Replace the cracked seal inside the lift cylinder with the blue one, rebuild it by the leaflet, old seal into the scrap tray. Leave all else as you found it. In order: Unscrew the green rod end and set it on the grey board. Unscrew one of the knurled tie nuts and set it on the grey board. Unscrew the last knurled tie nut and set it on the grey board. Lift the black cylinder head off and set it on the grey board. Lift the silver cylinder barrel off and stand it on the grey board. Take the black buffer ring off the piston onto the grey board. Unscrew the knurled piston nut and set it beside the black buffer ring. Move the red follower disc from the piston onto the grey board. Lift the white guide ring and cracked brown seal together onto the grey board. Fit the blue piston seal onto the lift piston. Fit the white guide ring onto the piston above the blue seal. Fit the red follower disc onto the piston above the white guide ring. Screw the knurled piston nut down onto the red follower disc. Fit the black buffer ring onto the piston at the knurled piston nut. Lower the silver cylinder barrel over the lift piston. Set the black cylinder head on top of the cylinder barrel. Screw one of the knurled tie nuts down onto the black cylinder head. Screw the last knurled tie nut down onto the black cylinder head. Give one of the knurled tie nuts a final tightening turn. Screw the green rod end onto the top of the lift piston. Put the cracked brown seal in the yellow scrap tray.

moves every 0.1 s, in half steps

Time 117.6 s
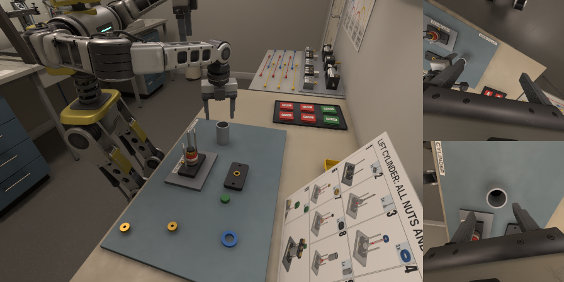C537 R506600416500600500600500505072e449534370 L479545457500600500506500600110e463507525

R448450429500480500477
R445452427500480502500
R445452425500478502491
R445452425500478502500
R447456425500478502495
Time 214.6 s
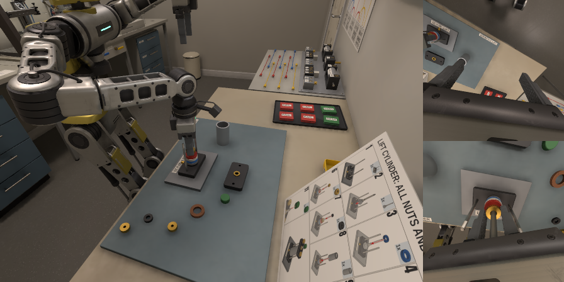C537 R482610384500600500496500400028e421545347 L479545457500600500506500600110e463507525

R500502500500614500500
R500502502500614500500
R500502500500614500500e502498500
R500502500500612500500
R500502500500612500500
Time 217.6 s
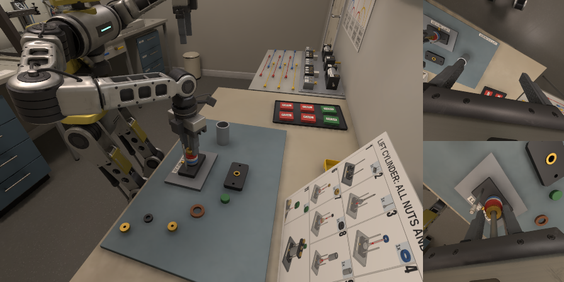C537 R482610384500600500573500431036e421544347 L479545457500600500506500600110e463507525

R500500498500388500500
R500500500500388500500
R500500500500388500500
R500500500500388500500e502494500
R500500500500386500500
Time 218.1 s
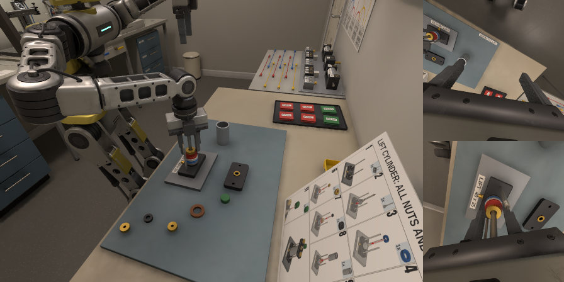C537 R482610384500600500593500538036e421544347 L479545457500600500506500600110e463507525

R500500500500386500500
R500500500500388500500
R500498500500388500500
R500498500500388500500
R500500500500410500500e502494500
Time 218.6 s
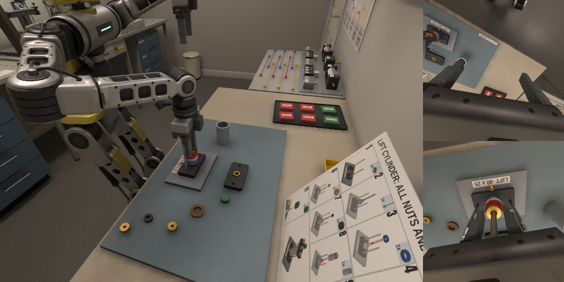C537 R482610384500600500524500597036e421543347 L479545457500600500506500600110e463507525

R500500500500452500500
R500500500500484500464
hold
hold
R500500500500500500500
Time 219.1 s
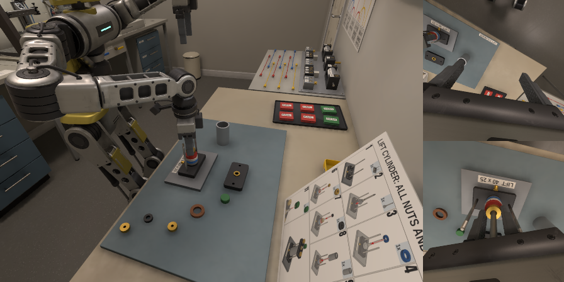C537 R482610384500600500492500600029e421542347 L479545457500600500506500600110e463507526

R500500500500524500500
R500500500500570500500
R500500500500602500500
R500500500500612500500
R500500498500614500500
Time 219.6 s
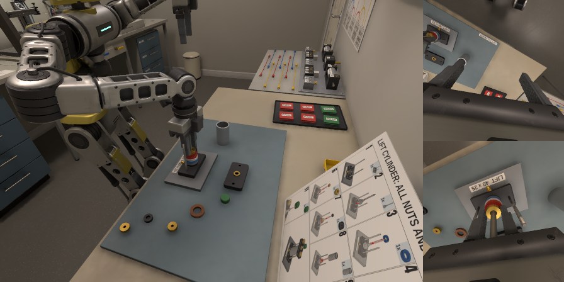C537 R482610384500600500553500585029e421543347 L479545457500600500506500600110e463507525

R500500498500614500500e502494500
R500500498500614500500
R500500500500614500500
R500500500500614500500
R500500500500612500500
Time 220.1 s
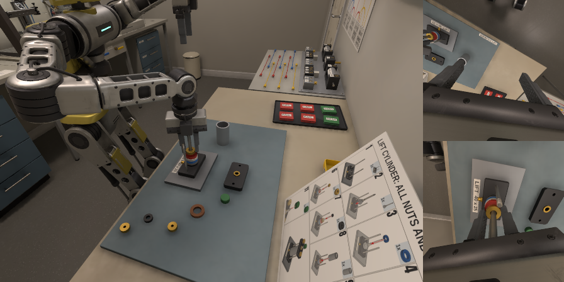C537 R482610384500600500600500496029e421543347 L479545457500600500506500600110e463507525

R500500500500612500500
R500500500500614500500
R500500500500614500500
R500500500500614500500e500500500
R500500500500614500500
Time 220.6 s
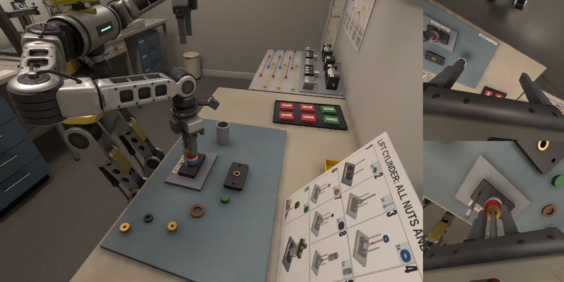C537 R482610384500600500556500417029e421544347 L479545457500600500506500600110e463507525

R500500500500614500500
R500500500500614500500
R500500500500614500500
R500500500500612500500e502496500
R500500500500612500500
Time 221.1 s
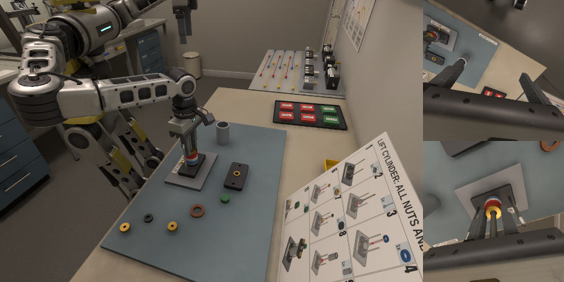C537 R482610384500600500447500415029e421545347 L479545457500600500506500600110e463507526

R500500500500614500500
R500500500500614500500
R500500500500614500500
R500500500500614500500
R500500500500588500500
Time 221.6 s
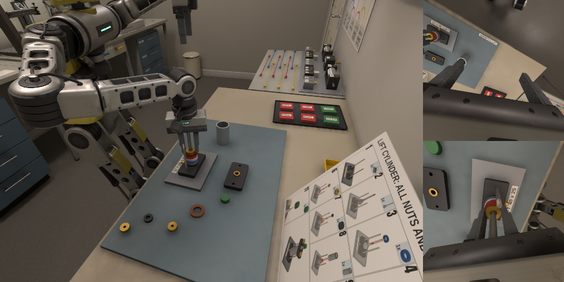C537 R482610384500600500400500504029e421546347 L479545457500600500506500600110e463507526

R500500500500544500500
hold
hold
R500500500500500500510
R500500500500500500508
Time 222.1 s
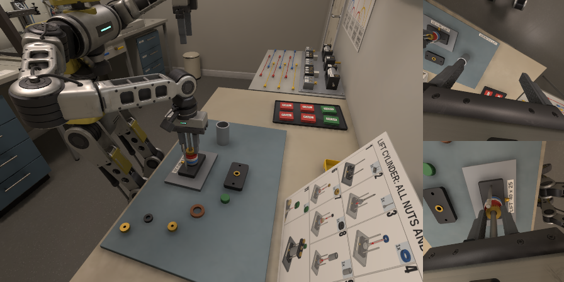C537 R482610384500600500403500523034e421546347 L479545457500600500506500600110e463507525

hold
hold
R500500500500492500500
R500500500500454500500e498492498
R500500500500412500500
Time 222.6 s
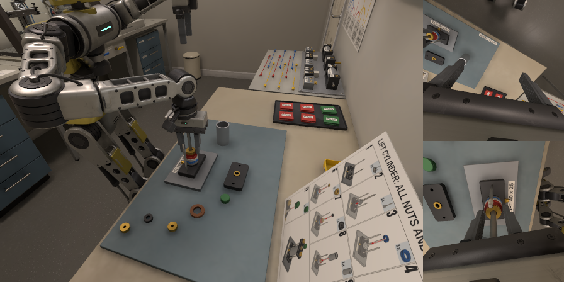C537 R482610384500600500400500510037e421546347 L479545457500600500506500600110e463507525

R500500500500392500500
R500500500500388500500
R500500500500386500500
R500500500500386500500
R500500500500388500500
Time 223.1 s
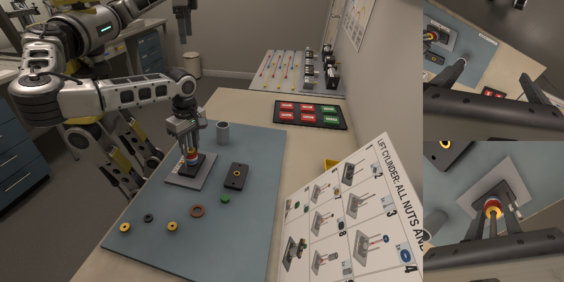C537 R482610384500600500440500420037e421545347 L479545457500600500506500600110e463507525

R500500500500388500500e498490498
R500500500500388500500
R500498500500386500500
R500500500500386500500
R500500500500388500500
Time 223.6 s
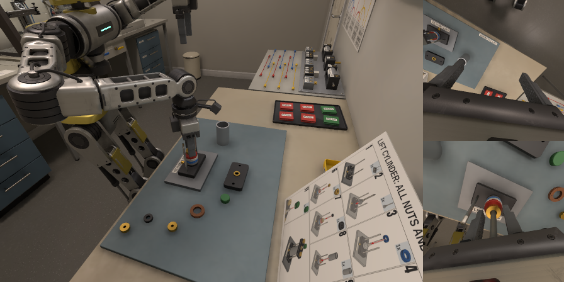C537 R482610384500600500539500408037e421544347 L479545457500600500506500600110e463507525

R500500500500388500500
R500500500500388500500
R500500500500386500500
R500500500500386500500e498490498
R500500500500388500500
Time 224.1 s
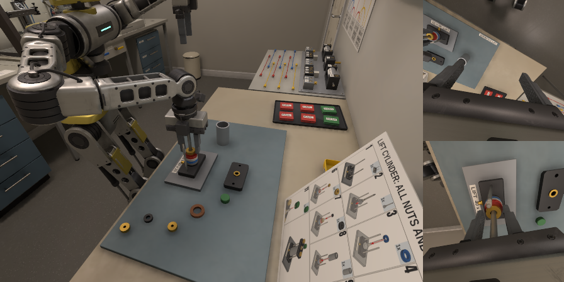C537 R482610384500600500599500487037e421544347 L479545457500600500506500600110e463507525

R500498500500388500500
R500500500500388500500
R500500498500388500500
R500500498500388500500
R500498500500386500500
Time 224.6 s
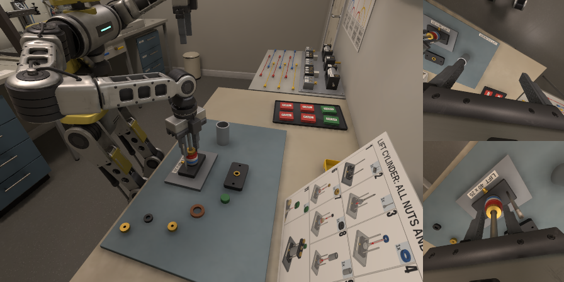C537 R482610384500600500569500572037e421543347 L479545457500600500506500600110e463507525

R500498500500386500500
R500500500500394500500e502494500
R500500500500432500500
R500500500500470500463
hold
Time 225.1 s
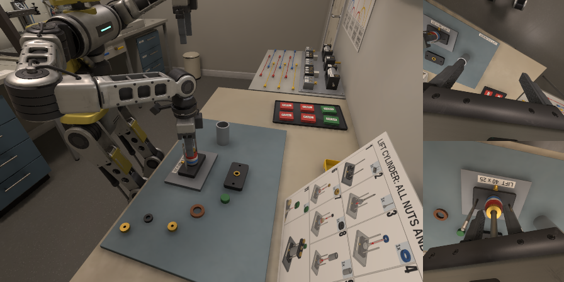C537 R482610384500600500494500600037e421542347 L479545457500600500506500600110e463507525

hold
hold
R500500500500508500500
R500500500500546502500
R500500500500588502500
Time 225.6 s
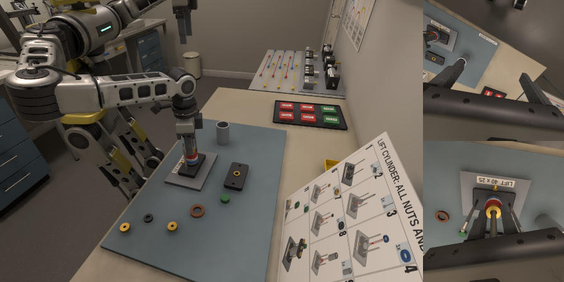C537 R482610384500600500498500600028e421543347 L479545457500600500506500600110e463507525

R500500500500610500500
R500500500500614500500
R500500500500614500500e500500500
R500500500500614500500
R500500500500614500500
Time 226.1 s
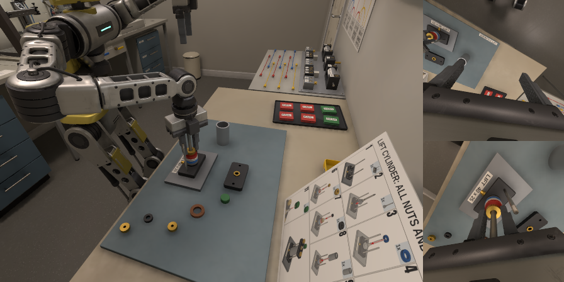C537 R482610384500600500589500546028e421543347 L479545457500600500506500600110e463507525

R500500500500614500500
R500500500500612500500e502496500
R500500500500612500500
R500500500500614500500
R500500500500614500500
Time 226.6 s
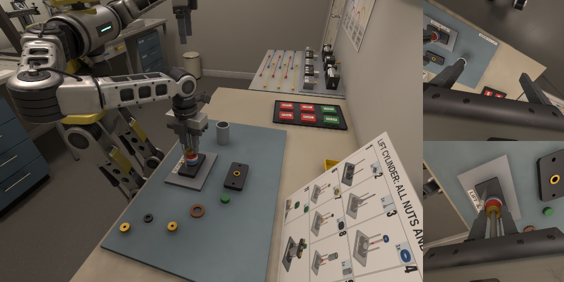C537 R482610384500600500585500447028e421544347 L479545457500600500506500600110e463507525

R500500500500614500500
R500500500500614500500
R500500500500614500500
R500500500500614500500
R500500500500612500500e502494500
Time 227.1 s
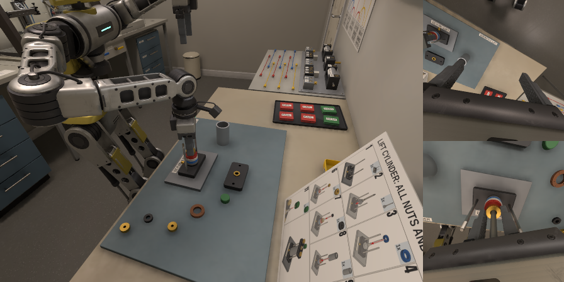C537 R482610384500600500496500400028e421545347 L479545457500600500506500600110e463507525

R500500500500612500500
R500500500500614500500
R500500500500614500500
R500500500500614500500
R500500500500614500500
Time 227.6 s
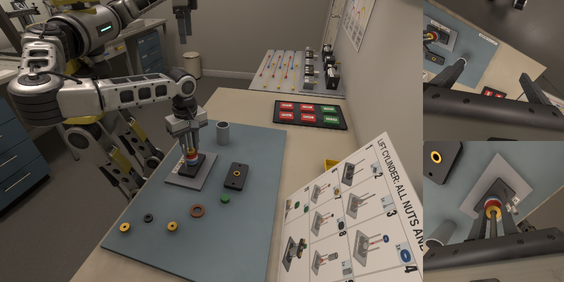C537 R482610384500600500411500454028e421545347 L479545457500600500506500600110e463507525

R500500500500614500500
R500500500500606500500
R500500500500566500500
R500500500500524500500
hold
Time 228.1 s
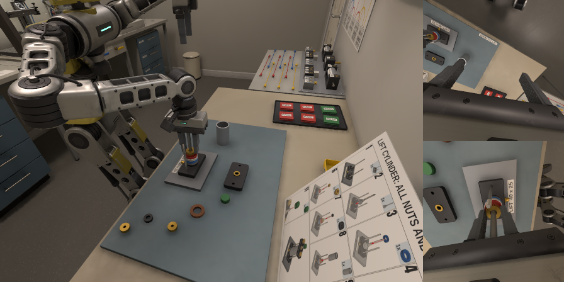C537 R482610384500600500403500523028e421546347 L479545457500600500506500600110e463507525

hold
R500500500500500500510
R500500500500500500509
R500500500500492500500
R500500500500454500500
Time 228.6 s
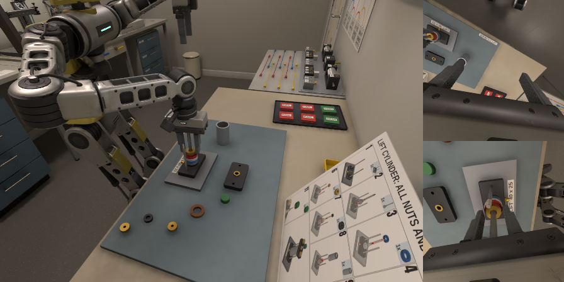C537 R482610384500600500402500521037e421546347 L479545457500600500506500600110e463507525

R498500498500412500500e504490501
R498500498500392500500
R500500500500388500500
R500500500500388500500
R500500500500388500500
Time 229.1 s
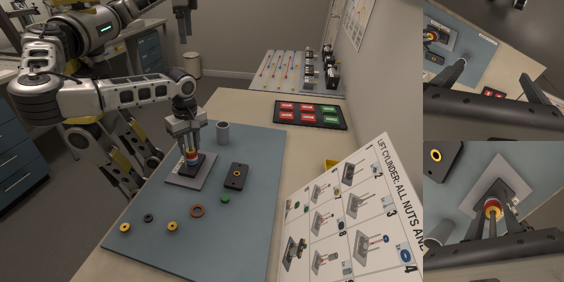C537 R482610384500600500418500442037e421545347 L479545457500600500506500600110e463507525

R500500500500388500500
R500500500500386500500
R500498500500386498500
R500498500500388498500e498490498
R500500500500388500500
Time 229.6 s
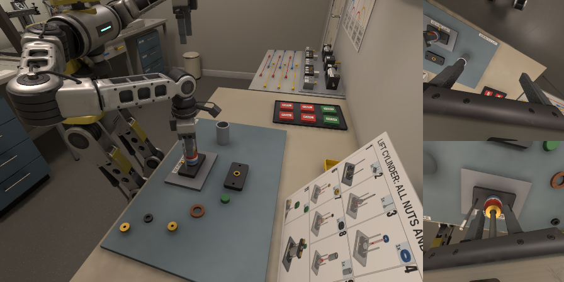C537 R482610384500600500519500402037e421544347 L479545457500600500506500600110e463507525

R500500500500386500500
R500500500500386500500
R500500500500388500500
R500500500500388500500
R500500500500388500500
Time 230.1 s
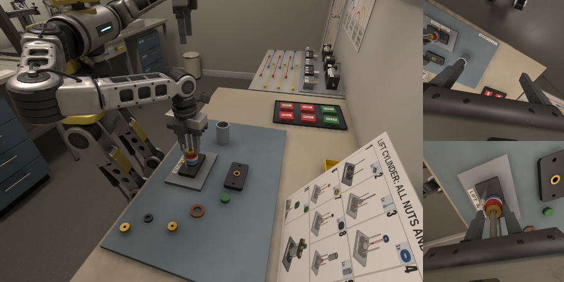C537 R482610384500600500590500457037e421544347 L479545457500600500506500600110e463507525

R500500500500388500500e502494500
R500500500500388500500
R500500500500386500500
R500500500500386500500
R500498500500388500500
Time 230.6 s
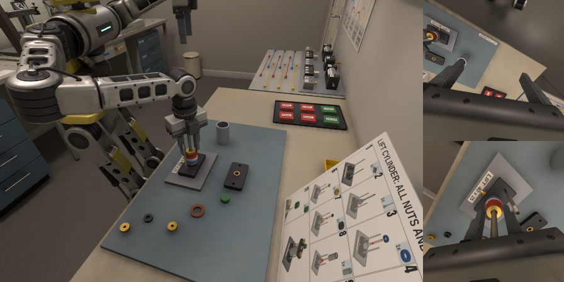C537 R482610384500600500576500565037e421543347 L479545457500600500506500600110e463507525

R500498500500388500500
R500500500500388500500e502492500
R500500500500394500500
R500500500500430500500
R500500500500470500463
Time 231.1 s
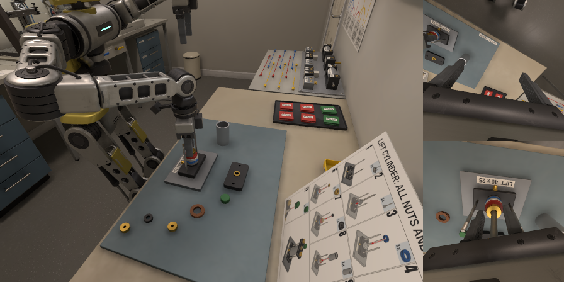C537 R482610384500600500495500600037e421542347 L479545457500600500506500600110e463507525

hold
hold
R500500498500500500500
R500500498500508500500
R500500498500546500500
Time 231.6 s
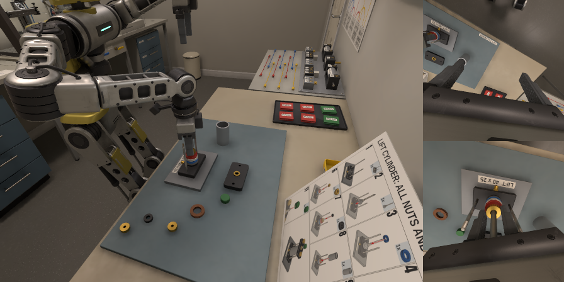C537 R482610384500600500494500600029e421542347 L479545457500600500506500600110e463507526

R500500500500588500500
R500500498500610500500
R500500498500614500500
R500500498500614500500
R500502498500614502500e502496500
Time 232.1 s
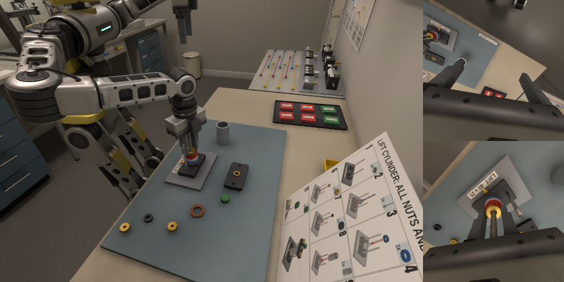C537 R482610384500600501577499564029e421544347 L479545457500600500506500600110e463507526

R500502500500614502500
R500502500498614500500
R498502500498612500500
R498502498500612500500
R500502498500614500500
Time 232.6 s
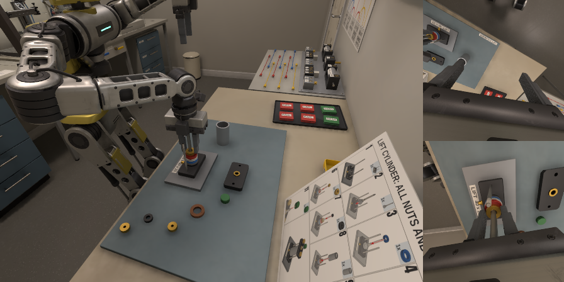C537 R482610384500600500594500466029e421544347 L479545457500600500506500600110e463507526

R500502498500614500500
R500502498500614500500e500500500
R500502498500614500500
R498502498500614500500
R498502498498614500500
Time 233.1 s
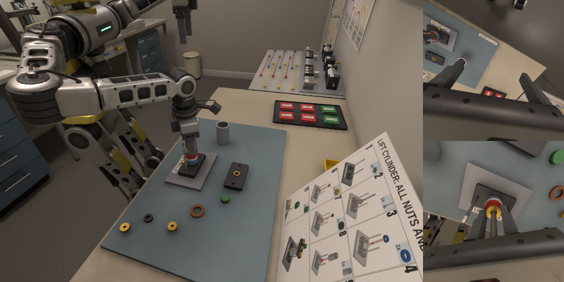C537 R482610384500600501527501404029e421545347 L479545457500600500506500600110e463507526

R498502498498614502500
R500502498500614502500e502498500
R498502498500614502500
R498502500498612502500
R498500500498612502500
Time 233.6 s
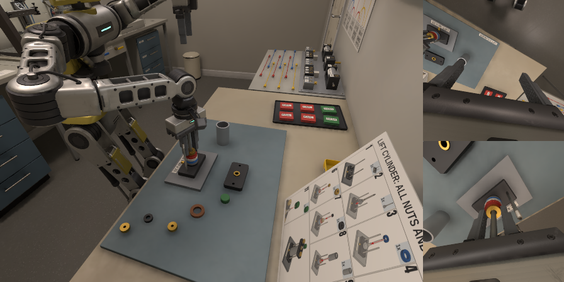C537 R482610384500600501430501429029e421545347 L479545457500600500506500600110e463507525

R498500500500614502500
R498500500500614502500
R498500500500608502500e500500500
R498500500500570500500
hold
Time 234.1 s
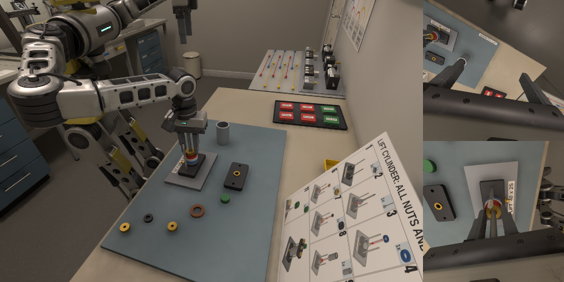C537 R482610384501600500402501521028e420546347 L479545457500600500506500600110e463507525

hold
hold
R500500500500502502510
R500500500500502502509
hold
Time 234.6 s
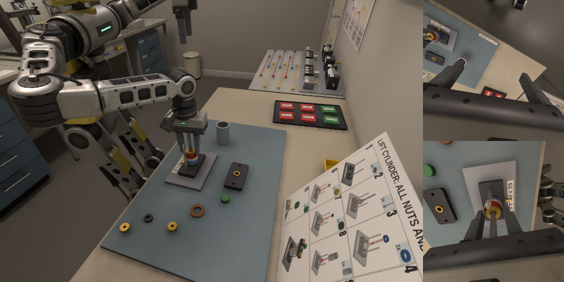C537 R482610383500600500403500524037e421546347 L479545457500600500506500600110e463507525

hold
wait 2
R500486500
R500470500
R500452500
R500438500
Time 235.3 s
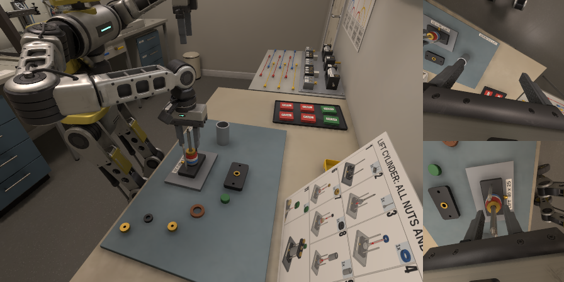C537 R482602384500600500403500524037e421544347 L479545457500600500506500600110e463507525

R500430500
R500430498
R498430498
R494434491500494500500
R482452466500470500500
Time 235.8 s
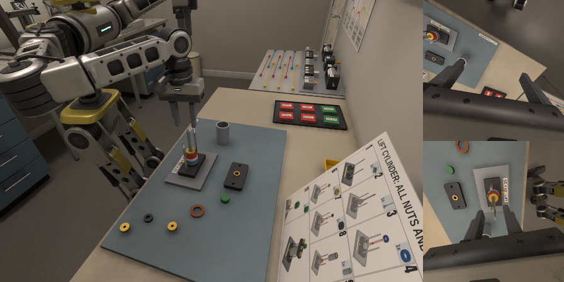C537 R481585383500600500402500522037e420539346 L479545457500600500506500600110e463507525

R468472441500444500500
R457494423500428500500
R455514416500418500503
R455532416500414500500
R458542421500412500500
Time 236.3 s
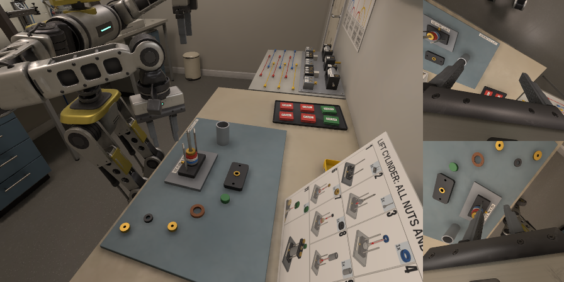C537 R471585363501600500409501458040e403538340 L479545457500600500506500600110e463507525

R461554428500414500500
R464564432500414500500
R465574438498416500500
R468578443498420500500
R471580446500420500500
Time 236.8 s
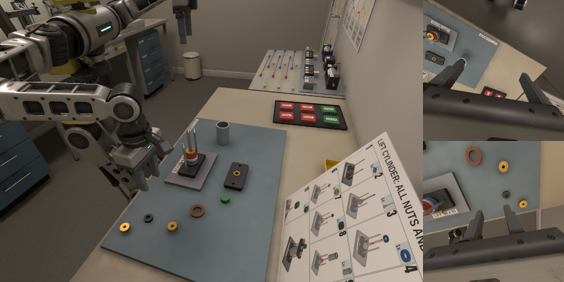C537 R460605344500600500471500404040e390537339 L479545457500600500506500600110e463507526

R473578450500424500500
R478576463500444500500
R488570479500468500500
R496552491
R498534498
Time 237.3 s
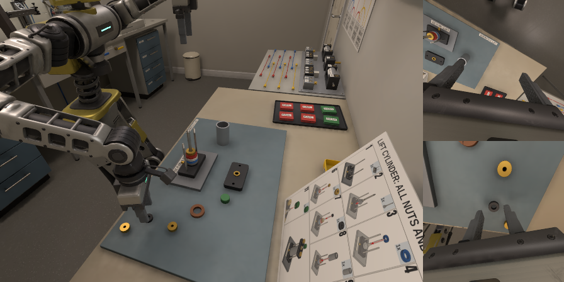C537 R456622337499600501506501400040e390539339 L479545457500600500506500600110e463507526

R500516500498500498500
hold
R500500500500500500500
hold
hold
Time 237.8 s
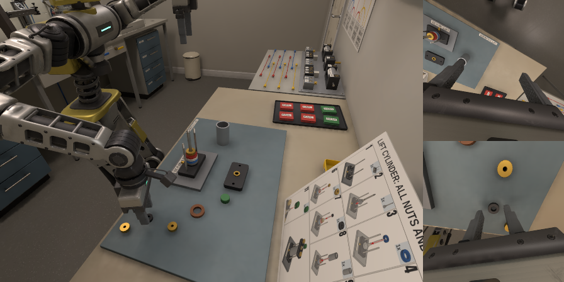C537 R456624337500600500506500400040e391539339 L479545457500600500506500600110e463507525

R502508500
R502518500
R500522500
R498518500
R500512500
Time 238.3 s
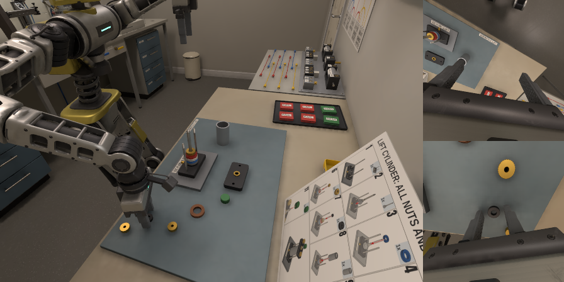C537 R456628337500600500506500400040e392540339 L479545457500600500506500600110e463507525

hold
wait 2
R498498500
R496500499500500500490
R498500500
hold
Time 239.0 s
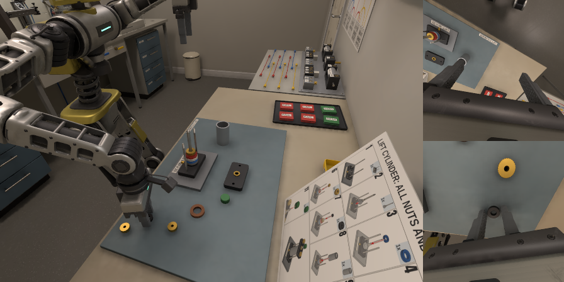C537 R456628337500600500506500400030e392540339 L479545457500600500506500600110e463507525

hold
R500500500500500500470
hold
R500500500
hold
R500498500
R500488500
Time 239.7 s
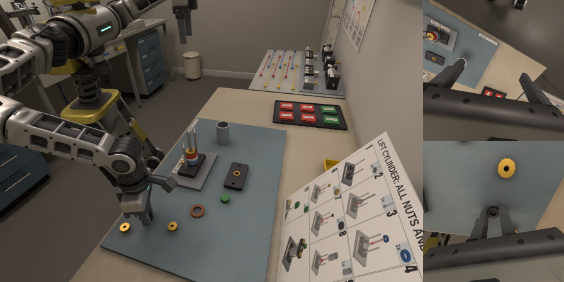C537 R456628337500600500506500400023e392540339 L479545457500600500506500600110e463507525

R500474500
R502464502
R506458509500496500500
R514452523500474500500
R522446537500450500500
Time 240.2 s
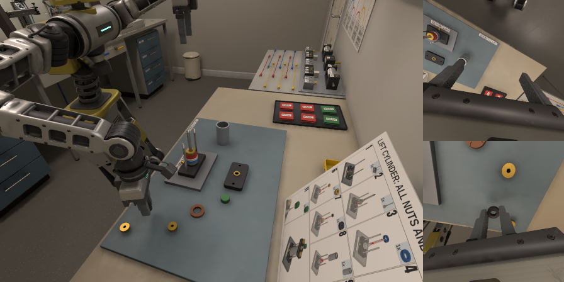C537 R457618340500600500514500401023e390538339 L479545457500600500506500600110e463507525

R530442555500432500500
R536440566500424500500
R540438571500420500500
R538436570500418500500
R538436570500418500500
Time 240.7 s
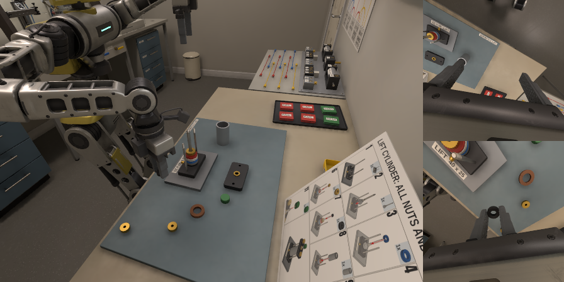C537 R467602356501600500575500433023e397540339 L479545457500600500506500600110e463507525

R540438571500418500500
R539438572500418502500
R539438572500418502500e566496516
R538438568500420500500
R535446564500426500500
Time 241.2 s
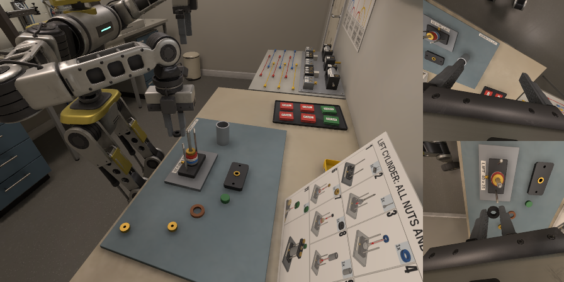C537 R477585375500600500600500503023e414540343 L479545457500600500506500600110e463507525

R527476552502440500500
R520508536500458500500
R511526518500478500500
R505528507
R500518500
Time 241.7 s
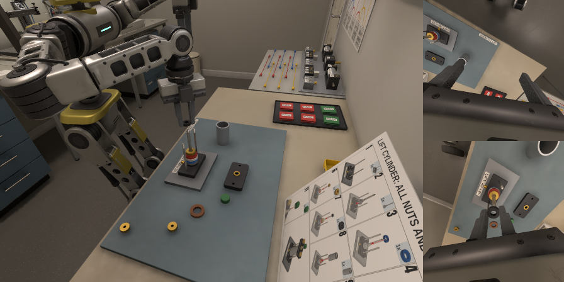C537 R482586384500600500593500536023e421541347 L479545457500600500506500600110e463507525

hold
hold
hold
R502508500
R504514503
R504518503
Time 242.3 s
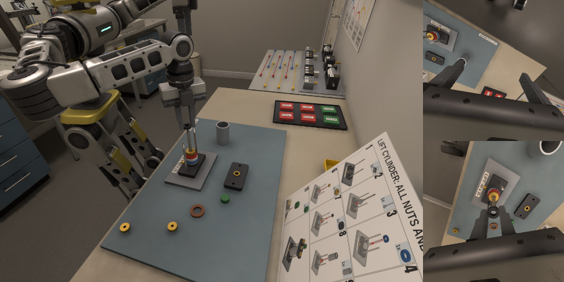C537 R482588384500600500593500536023e421542347 L479545457500600500506500600110e463507525

R502518500
R500516500
R500514500
hold
hold
